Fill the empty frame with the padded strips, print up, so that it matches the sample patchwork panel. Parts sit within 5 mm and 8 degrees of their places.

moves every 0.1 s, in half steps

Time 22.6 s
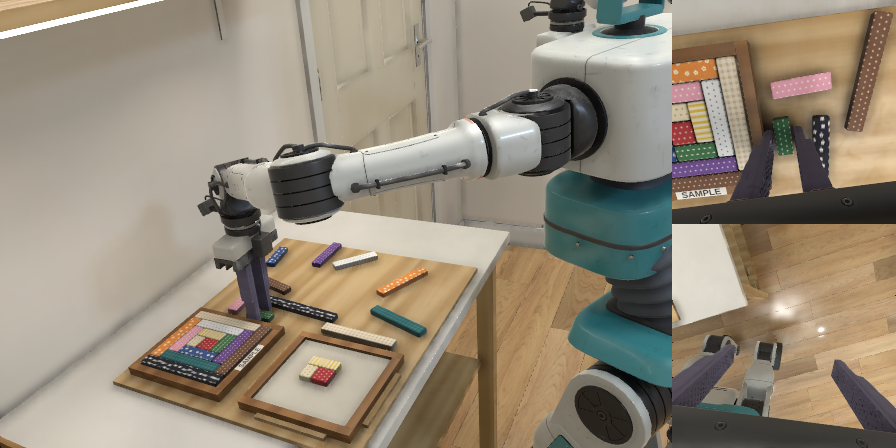C525 R606605577500600500580500560128e676550602 L447661503500600500545500589026e483574440

hold
L499500498500500500490
hold
hold
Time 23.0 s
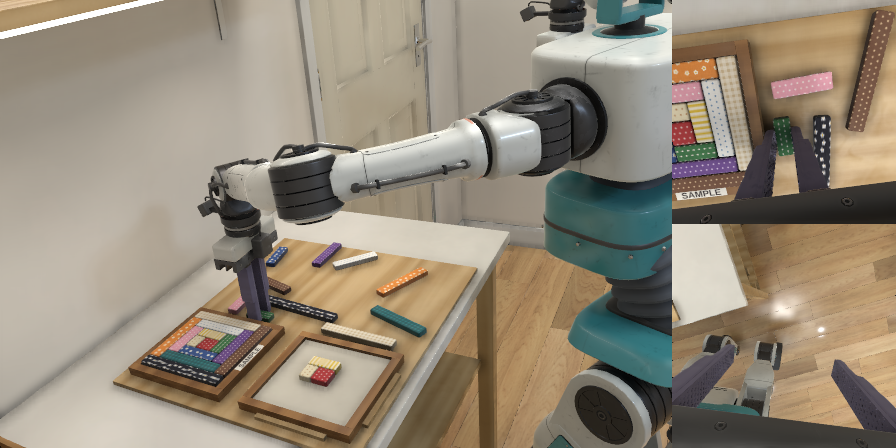C525 R606605577500600500580500560128e676550602 L447661503500600500545500589021e483574440

hold
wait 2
L500480500
L503462498500496500500
L513456483500484500500
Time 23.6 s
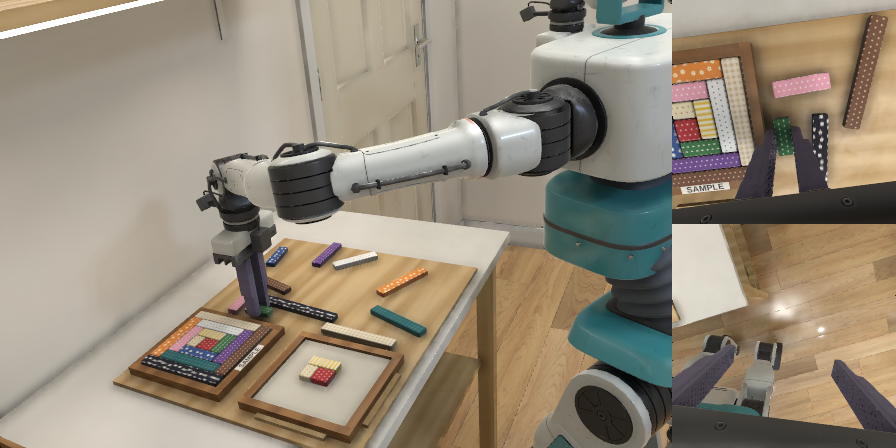C525 R606605577500600500580500560128e676550602 L447657503500600500544500590021e483573439

L529462463500470500500
L544476442500450500500
L554490428502436499500
L560498419501430497500
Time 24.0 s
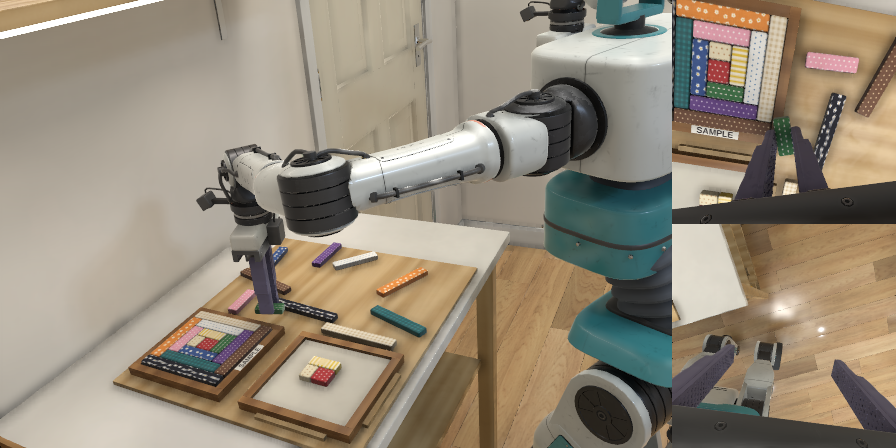C525 R606605577500600500580500560128e676550602 L455652491499600500511500599021e488572424

L564502415501428497500
L566502414499428498500
L566500414499428498500e568500420
Re500500500 L564500415499428498500e574506423
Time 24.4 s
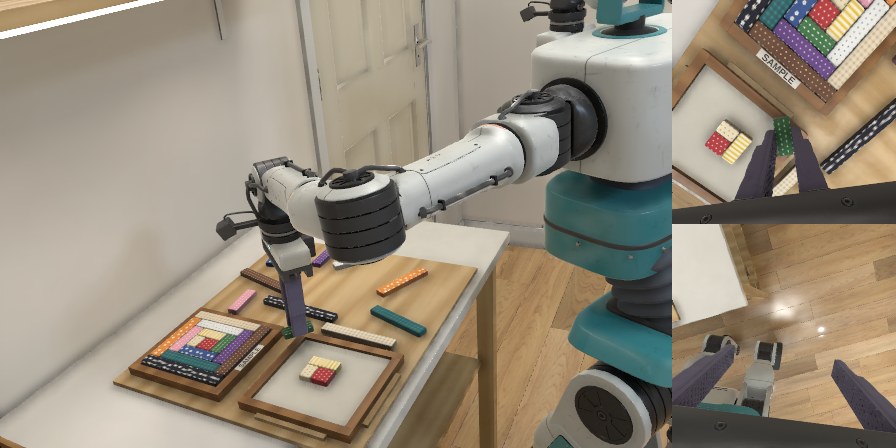C525 R606606577500600500580500560128e676550602 L469652472499600501459499591021e501572405

L563502416499428498500
L558506423501432497500
L550512433501440497500
L537514450499454498500
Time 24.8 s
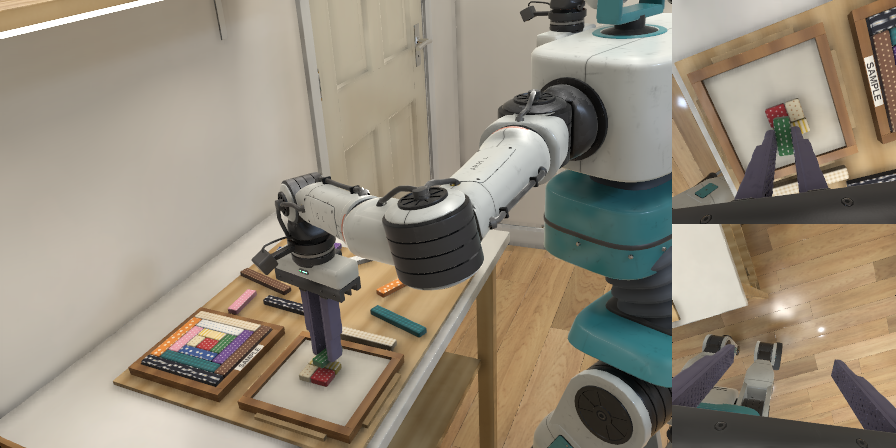C525 R606605577500600500580500560128e676550602 L481653455500600501420499560021e518572391

L523514469499468498500e534504483
L512508485500484500500
L504502495500496500500
hold
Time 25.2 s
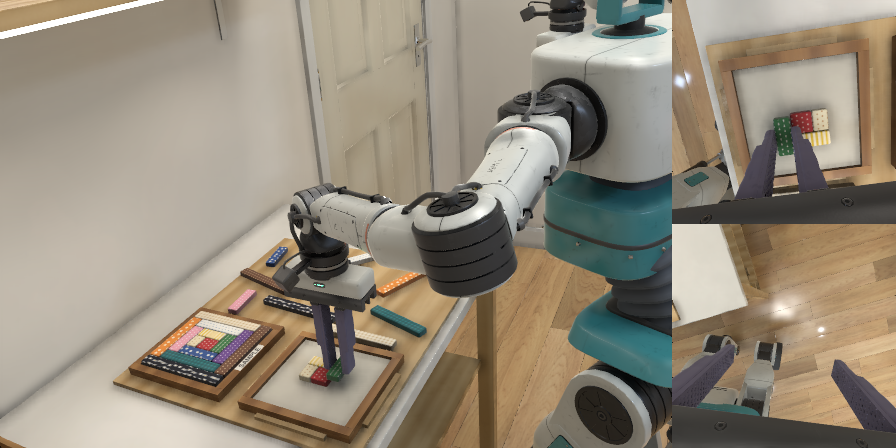C525 R606605577500600500580500560128e676550602 L485655451500600501412499547021e524572388

hold
L498508501
L500514500
L500514500
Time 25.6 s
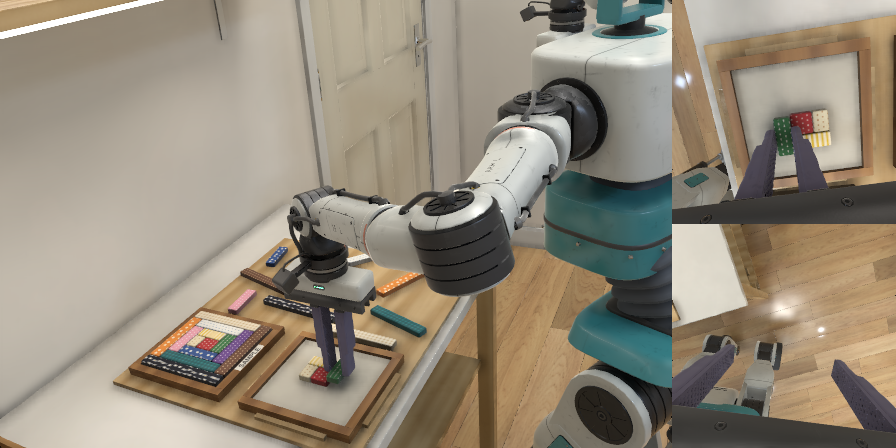C525 R606605577500600500580500560128e676550602 L484656451500600500412500547021e523572389

L500510500500500500510
L500506500500500500505
hold
hold
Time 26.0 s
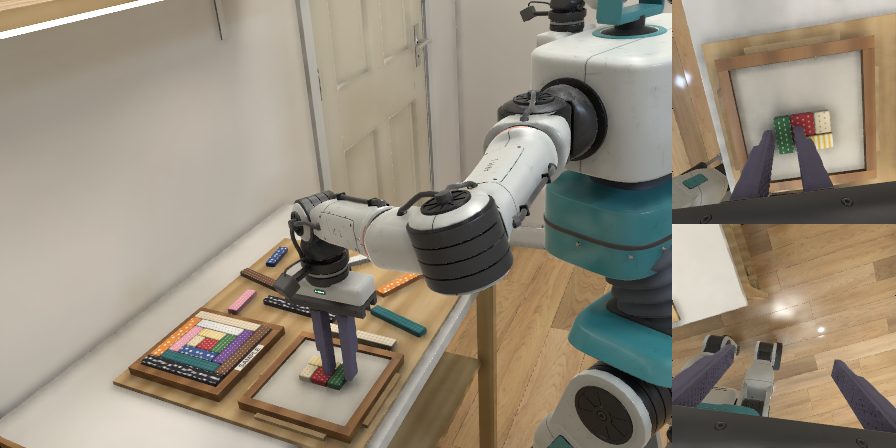C525 R606605577500600500580500560128e676550602 L485658451500600500412500547027e523572389

hold
hold
L500490500
L498482504500500500509
L492478524
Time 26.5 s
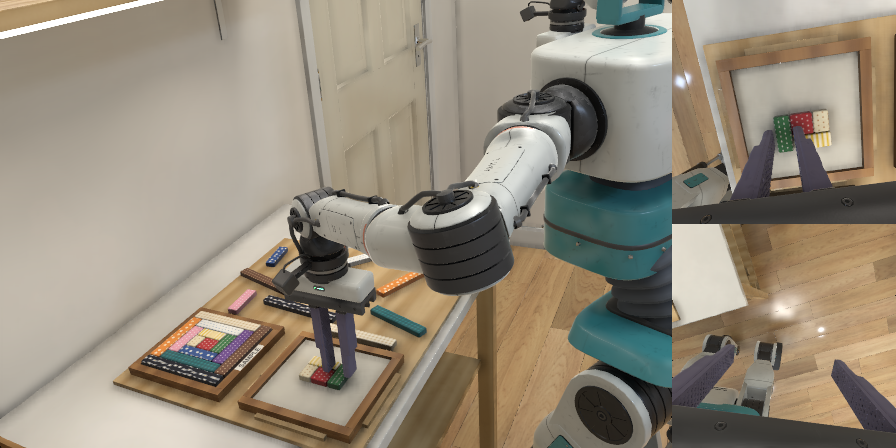C525 R606605577500600500580500560128e676550602 L484656451500600500412500547026e523572389

L482480549500498500500
L471486575
L465496595500496500500
L461500607500496500500
